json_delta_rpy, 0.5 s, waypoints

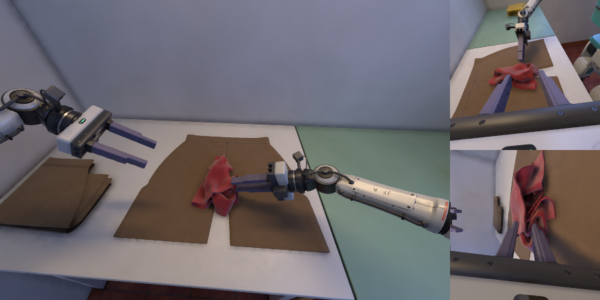R 481 -20 869, 17 89 -42, -8 -41 -91, 29. L 461 228 1027, -1 -86 -50, -100 1 0, 60. Base. Head 3 45. Camera 151 4 1361, 71 4 -71, 5 -100 0

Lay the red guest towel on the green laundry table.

{"right": {"position": {"x": 3.4, "y": 20.4, "z": 3.3}, "rotation": {"roll": -0.1, "pitch": 0.4, "yaw": 0.4}}, "left": {"position": {"x": 0.0, "y": 0.1, "z": 0.0}}, "base": {"forward": 0.1, "left": 0.0, "turn_left": 0.0}, "head": {"pan": 0.0, "tilt": 0.1}}
